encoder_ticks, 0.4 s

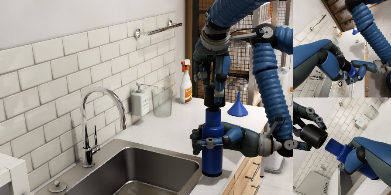R joints 104 -10 34 121 1 105 59, 595 131 184, 57 82 -1, 82 -57 -1, 9, tips 27 56 196, 37 98 198, 7 83 197, -22 88 192. L joints 150 33 43 115 136 32 174, 560 81 352, 0 0 -100, -54 84 0, 63, tips 26 -29 198, 42 -118 200, 11 -118 200, -19 -69 89. Torso joints 353. Camera 174 1207 743, 48 -82 -32, -87 -50 -3
3230,1932,2440,3426,2056,3247,2724,9,27,56,196,37,98,198,7,83,197,-22,88,192,3751,2423,2537,3360,3600,2414,4023,63,26,-29,198,42,-118,200,11,-118,200,-19,-69,89,353

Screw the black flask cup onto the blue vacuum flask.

3229,1932,2443,3428,2059,3254,2722,0,28,70,193,37,91,196,7,82,197,-21,86,192,3749,2422,2532,3364,3596,2406,4025,49,28,-54,193,41,-106,198,11,-106,197,-19,-69,89,353
